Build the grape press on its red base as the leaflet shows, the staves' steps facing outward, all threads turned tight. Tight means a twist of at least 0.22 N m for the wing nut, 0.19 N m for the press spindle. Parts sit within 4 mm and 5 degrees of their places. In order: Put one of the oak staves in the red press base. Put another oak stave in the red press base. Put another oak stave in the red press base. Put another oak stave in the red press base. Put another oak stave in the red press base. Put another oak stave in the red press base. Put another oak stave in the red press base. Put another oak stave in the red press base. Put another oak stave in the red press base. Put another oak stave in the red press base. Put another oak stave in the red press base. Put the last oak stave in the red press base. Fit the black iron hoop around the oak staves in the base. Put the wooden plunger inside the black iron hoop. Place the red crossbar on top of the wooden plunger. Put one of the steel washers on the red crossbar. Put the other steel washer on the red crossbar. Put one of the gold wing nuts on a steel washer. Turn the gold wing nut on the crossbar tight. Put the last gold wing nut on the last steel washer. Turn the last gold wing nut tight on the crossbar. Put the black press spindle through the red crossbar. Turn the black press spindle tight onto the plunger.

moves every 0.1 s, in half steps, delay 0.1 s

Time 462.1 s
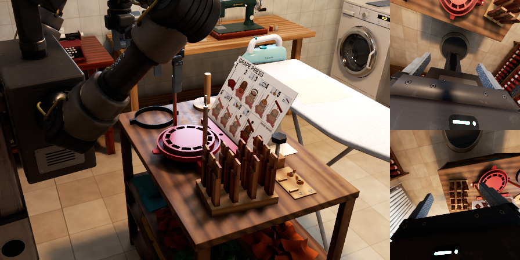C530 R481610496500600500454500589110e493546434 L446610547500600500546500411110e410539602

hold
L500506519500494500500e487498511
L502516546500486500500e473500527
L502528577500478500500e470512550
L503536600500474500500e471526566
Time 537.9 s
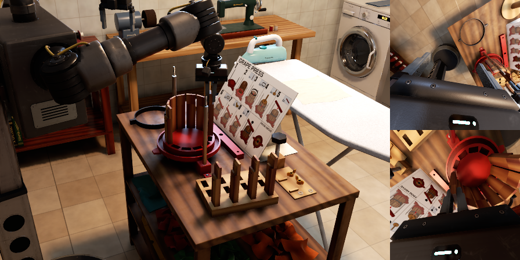C530 R515665580500600500400500506010e503576523 L426620650500600500595500470110e365539661

R500510500502506499500
hold
hold
hold
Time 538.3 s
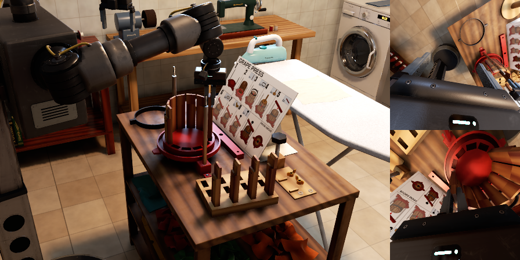C530 R515667581500600500401500511010e503579523 L427620650500600500595500470110e366539661

R500506500500502500500
R501514497500504500500
R501516497500504500500
R502514499
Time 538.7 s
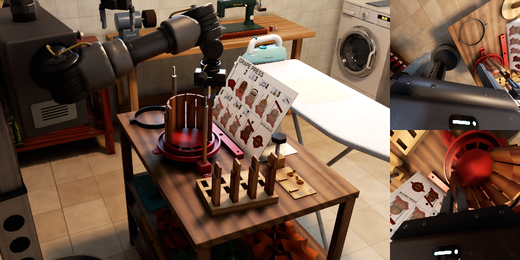C530 R514669581500600500401500513010e503580523 L426620650500600500595500470110e365539661

R502512499
R500512500
hold
hold
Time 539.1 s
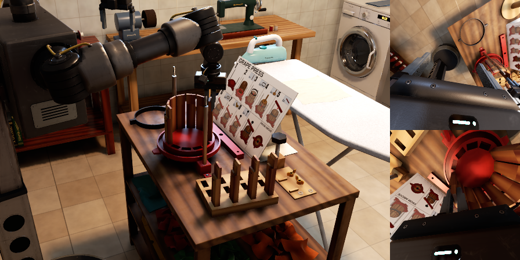C530 R515671581500600500401500513010e504582523 L426620650500600500595500470110e365539661

hold
R500510500
R500518500
R500524500
R500522500
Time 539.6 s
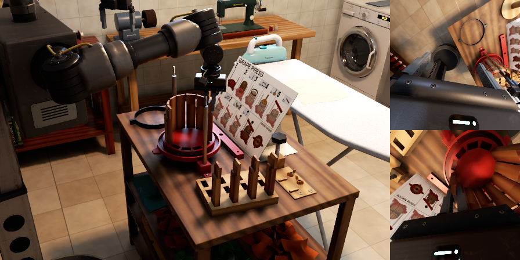C530 R515673581500600500401500513010e504583524 L426620650500600500595500470110e365539661

hold
R500506500500500500516
hold
hold
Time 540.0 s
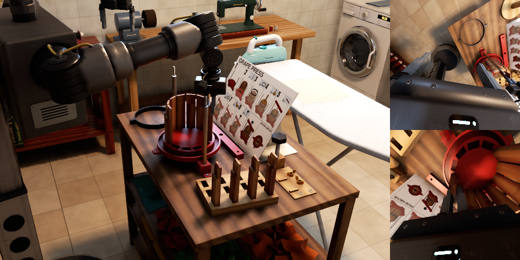C530 R515676581500600500401500513010e504585524 L426620650500600500595500470110e366539661

R500502500
R500494500
R499468498
R501442496500498500500
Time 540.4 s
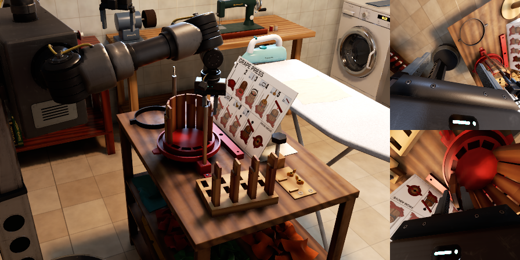C530 R515676581500600500401500513026e504585524 L427620650500600500595500470110e365539661

R508430479500486500500
R516434457500468500500
R531456425500446500500e519448427
R537484400498428501500e524460410
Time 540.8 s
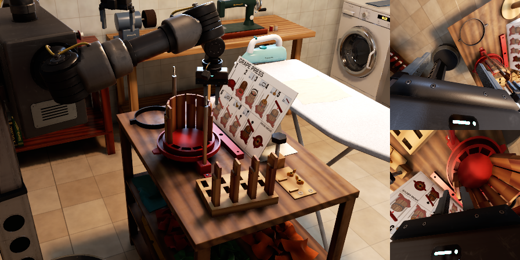C530 R516664577500600500400500503026e505577519 L426620650500600500595500470110e365539661

R536502383498420501500e527472399
R531506381498416501515e523478394
R519508381501414502500e516480394
R505510383499414503500e513488391
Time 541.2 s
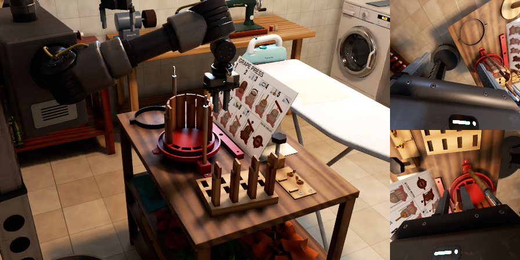C530 R523663555500600500412500452026e510570499 L427620650500600500595500470110e365539661

R491514381498416501500e512506387
R483518382500418500500e507512384
R481518382500418500500e499510387
R480516385498418501500e496522388
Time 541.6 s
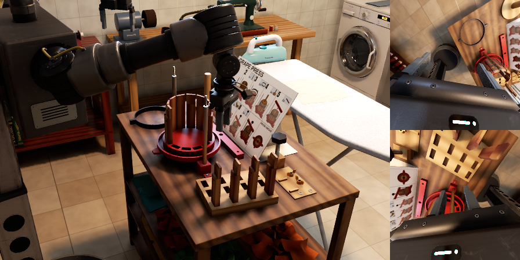C530 R522665531500600500455500411041e512570476 L426620650500600500595500470110e365539661

R479520383498416501500
R479522387498420501500
R484528411498438501500
R488532443500460500500
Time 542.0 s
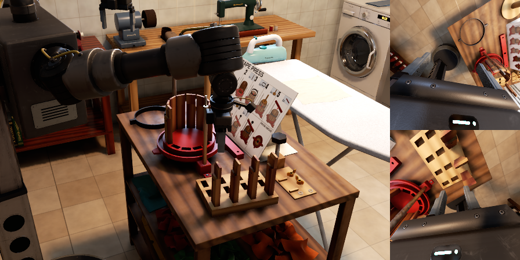C530 R518669508500600500510500401041e510574453 L426620650500600500595500470110e365539661

R496526474500480500500
hold
hold
R498498501
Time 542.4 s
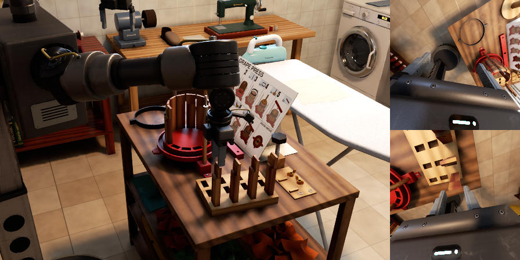C530 R517674500500600500529500404041e508578446 L426620650500600500595500470110e365539661

hold
R499510498
R502528499e507528502
R502542499498498501500e510538505
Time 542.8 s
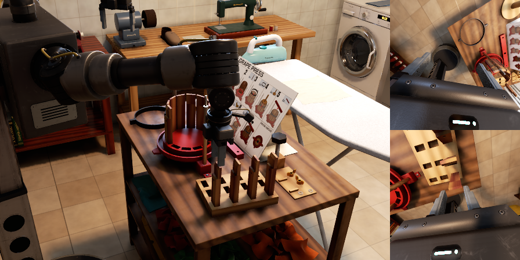C530 R517674500500600500529500404041e509578446 L426620650500600500595500470110e365539661

R501546502
R501534502500500500460
R500516500
hold
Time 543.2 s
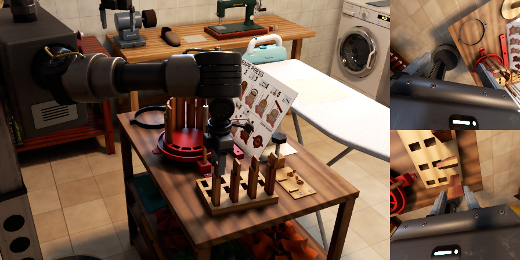C530 R517683500500600499529499404041e510585448 L427620650500600500595500470110e365539661

hold
R498500501
hold
R500484500
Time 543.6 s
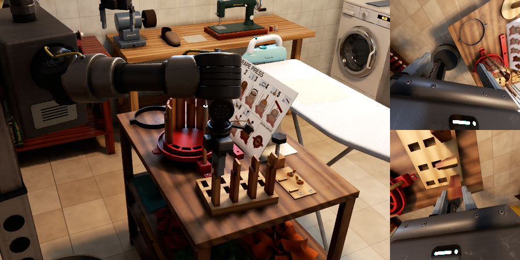C530 R517683500500600499529499404033e510585448 L426620650500600500595500470110e365539661

R500456500
R499430503500498500500
R494416508500494500500
R487414525500482500500
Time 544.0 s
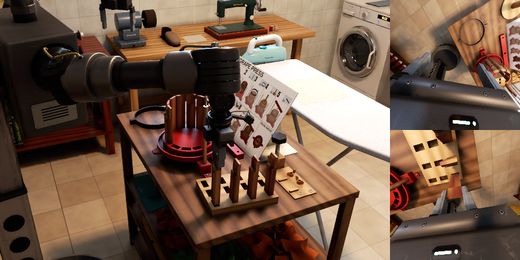C530 R517674500500600500530500405033e509581446 L427620650500600500595500470110e365539661

R476422550500466500500e498444539
R466442576498446501500e507446569
R456466600498430501500e514456596
R449484611499422503500e514470611
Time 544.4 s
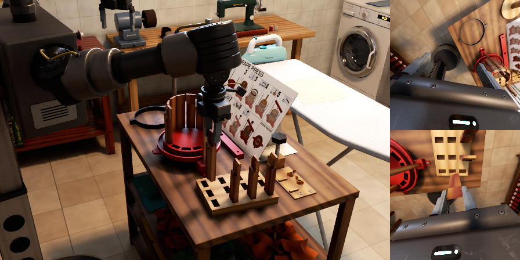C530 R512660511500600499556499417033e509571452 L426620650500600500595500470110e365539661

R445492616501420502500e509476619
R446494614501420502500e502480619
R446494614502418499500e495482621
R455496615502418499500e488486619
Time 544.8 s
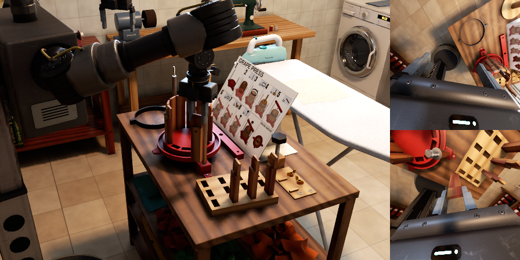C530 R501658535500600499592500460033e510565477 L426620650500600500595500470110e365539661

R469500619501412502500e481492619
R498504612501414502500e478500603
R534512598500420500500e481510586
R546522571502440499500e488516561
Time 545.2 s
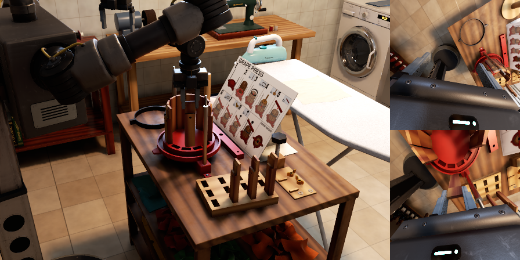C530 R497658558500600499598501519033e507564501 L426620650500600500595500470110e366539661

R535534537502466499500
R516532512502488499500
hold
hold
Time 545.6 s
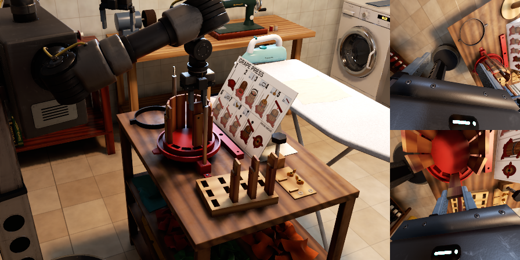C530 R503664565500600500592500540033e506568510 L427620650500600500595500470110e365539661

hold
hold
R502506499
R502514499
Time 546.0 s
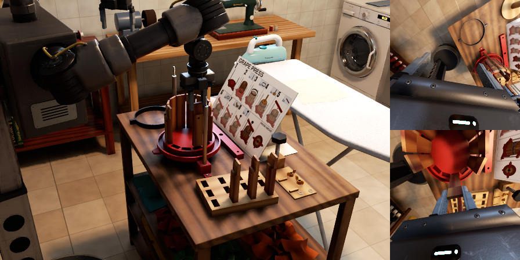C530 R503664565500600500592500539033e506568510 L426620650500600500595500470110e365539661

R502516499
R500514500
R500512500
R498510501
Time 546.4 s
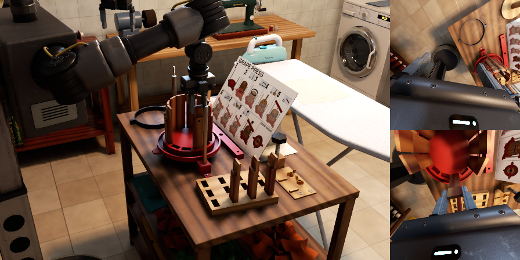C530 R503667565500600500592500539033e506570510 L426620650500600500595500470110e365539661

R500506500
hold
hold
hold
R500508500
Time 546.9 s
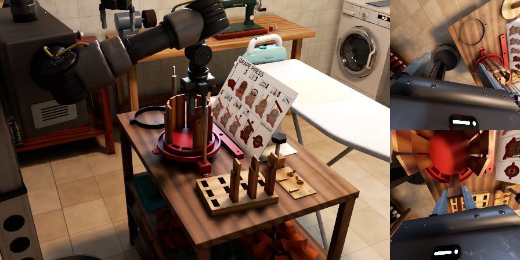C530 R503668565500600500592500539033e507571511 L426620650500600500595500470110e365539661

R500518500
R499524498
R500522500
R500514500
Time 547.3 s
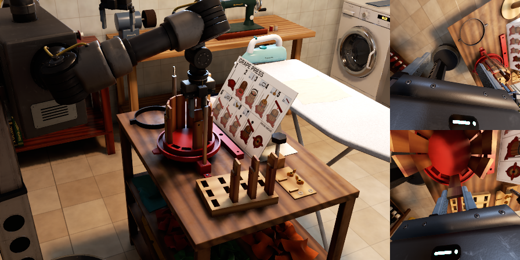C530 R503671565500600500592500539033e507573511 L426620650500600500595500470110e365539661

R500506500500498500510
R499504498500498500508
R499504498500500500500
R500500500
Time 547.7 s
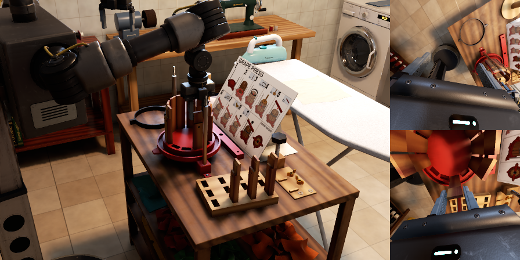C530 R503673565500600500592500540043e507574512 L426620650500600500595500470110e365539661

R500494500
R500468500
R501440497500504500500
R516426491500524500500
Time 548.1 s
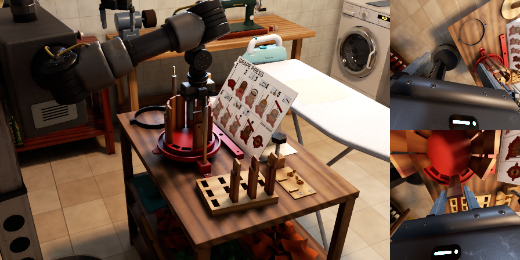C530 R503671565500600500592500540041e507573511 L426620650500600500595500470110e365539661

R534430483500548500500
R554452472500574500500
R566476462500592500500e512498458
R565496454500600500500e515510455
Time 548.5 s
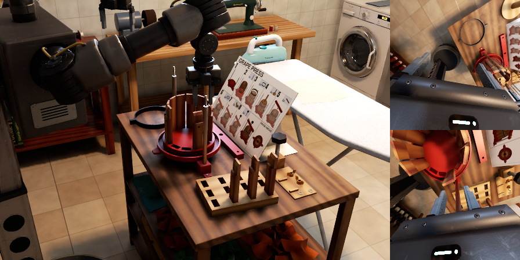C530 R509658562500600500599500510041e507566505 L426620650500600500595500470110e365539661

R559500449500602500485
R548504441500602500500
R540508435499602498500e515510441
R536512428499600498500e510502440
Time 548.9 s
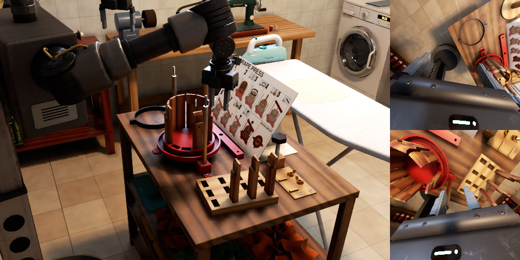C530 R521657552499600500582501442040e510569495 L426620650500600500595500470110e365539661

R533514426500602500500e509508436
R528516424500604500500
R524518425500604500500
R520520424499602498500e504514434
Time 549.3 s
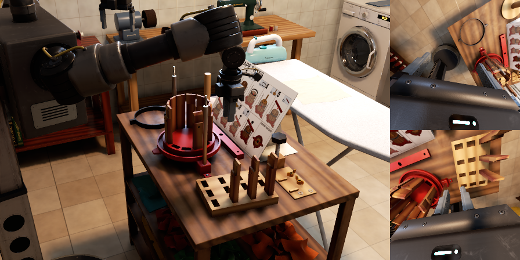C530 R528660537500600500524500403026e513572481 L426620650500600500595500470110e365539661

R515522424500602500500e498506435
R509522424500602500500e498512434
R505524423500602500500e497522432
R502524422498602501500
